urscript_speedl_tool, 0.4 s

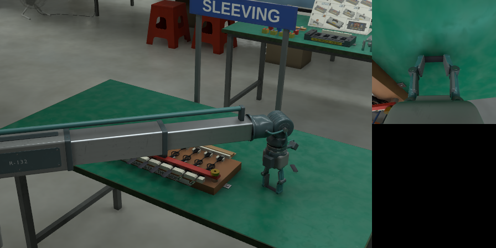R 296 888 1318, 0 100 0, 69 0 -72, 44. Base. Camera 903, 0 45 89, 100 -1 0

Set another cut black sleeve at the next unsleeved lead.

speedl(in_tool([-0.010, -0.016, -0.051, 0.00, 0.00, 0.09]), a=5)
rq_move(149)
set_base([0.000, 0.000, 0.000])
